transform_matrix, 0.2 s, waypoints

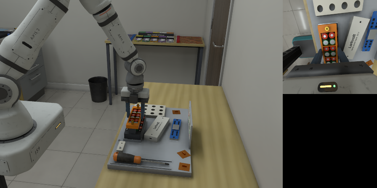R 449 265 899, 0 0 -100, 100 0 0, 49. Base. Camera 613 -664 1440, -13 90 -42, 99 15 0
matrix: 0.003 1.000 -0.003 0.449 1.000 -0.003 0.002 0.265 0.002 -0.003 -1.000 0.899; gripper: 0.049
base: 0.000 0.000 0.000

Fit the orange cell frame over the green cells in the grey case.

matrix: 0.003 1.000 0.001 0.449 1.000 -0.003 -0.006 0.265 -0.006 0.001 -1.000 0.899; gripper: 0.061
